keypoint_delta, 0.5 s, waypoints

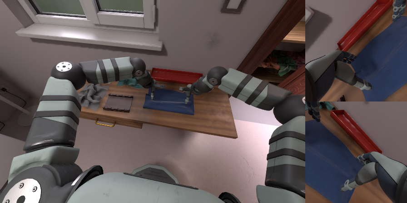R 194 548 411, -16 98 -13, 17 16 97, 81, tips 12 -8 104, 18 88 105, 3 88 105, -11 88 102. L 7 547 445, 10 98 -16, -18 -14 -97, 81, tips 12 8 104, 18 -87 105, 3 -88 105, -11 -88 102. Base. Head 10 55. Camera 1409, 0 82 57, 100 0 0

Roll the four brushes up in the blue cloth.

R484503446487512533489486535t500500500i500500501m500500500r500500500 L498503444521514526521487529t500500500i500500500m500500500r500500500 B500500500
